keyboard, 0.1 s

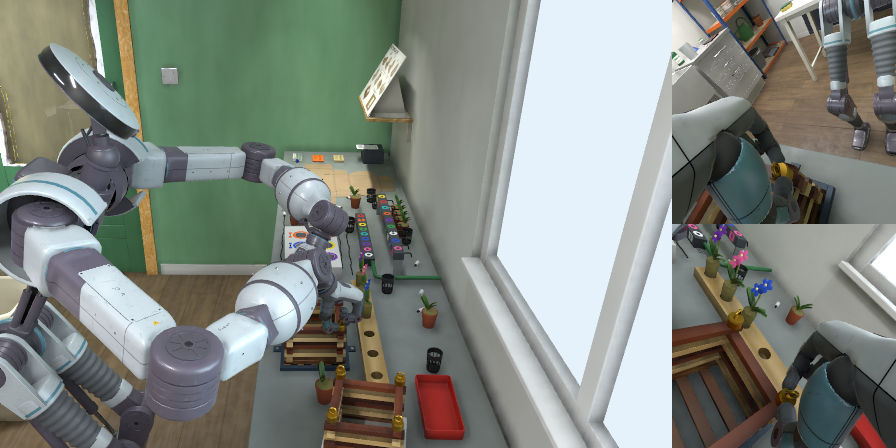R 44 859 1212, 0 100 0, 83 0 56, 6, tips 22 38 133, 27 76 135, 9 54 83. L -92 859 1335, 0 100 -1, 68 0 73, 6, tips 25 -39 132, 26 -76 136, 9 -54 82. Base. Camera 976, 1 42 91, 100 -3 0

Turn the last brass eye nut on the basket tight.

R> e6 x6 L> e6 x6
